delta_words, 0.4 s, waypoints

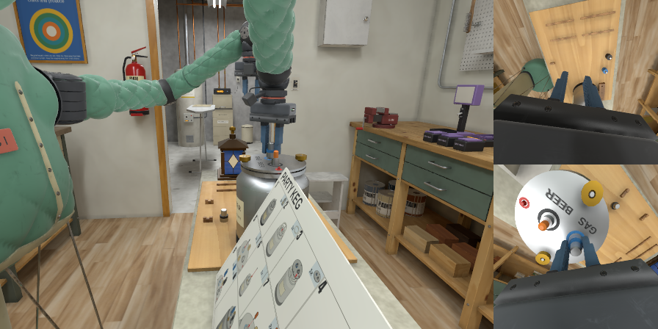R 67 164 722, 0 100 0, -84 0 55, 26. L 16 44 1024, -1 100 0, 96 0 -28, 30. Base. Camera 1189, 0 27 96, 100 -1 0

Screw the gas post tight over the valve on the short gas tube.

R left 1 up 1 cw 53 close 26 L away 1 B500500500
